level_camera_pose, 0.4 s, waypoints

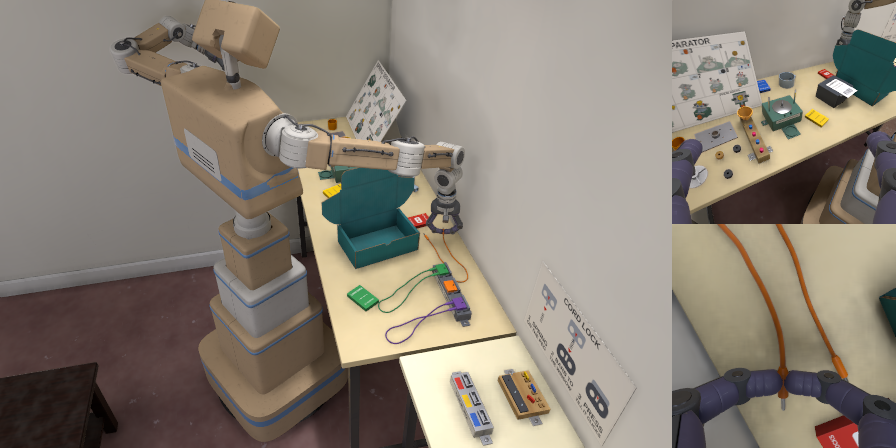R 329 1126 1322, 3 100 0, -98 3 20, 1, tips 0 -9 128, 0 8 129. L -369 764 1871, 85 46 -27, -26 -8 -96, 126, tips 0 75 146, 0 -74 147. Base. Camera 1159, -2 63 78, 100 3 0
R582781580503600500402503520001t500500500i500500500 L408691718585546473474492404126t500500500i500500500 B500500500

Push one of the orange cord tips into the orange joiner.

R585774558513599504410510542000t500516488i500473478 L408691718585546474474492404126 B500501500
